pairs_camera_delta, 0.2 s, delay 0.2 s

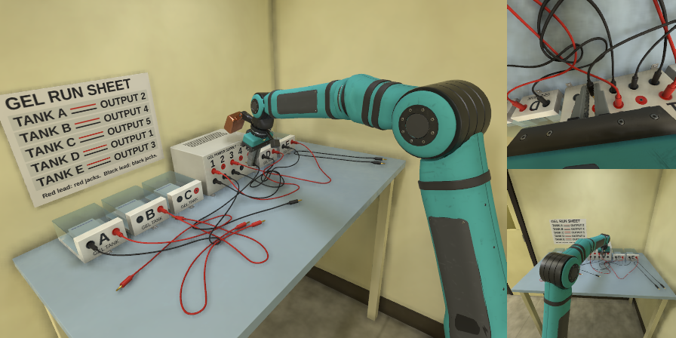R -5 -28 1133, -21 78 59, -65 35 -68, 11. Camera 505, -7 -92 -40

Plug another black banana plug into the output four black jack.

position x=-3 y=+4 z=+5 rotation rx=+0.0 ry=-0.3 rz=+0.0 grip=-11
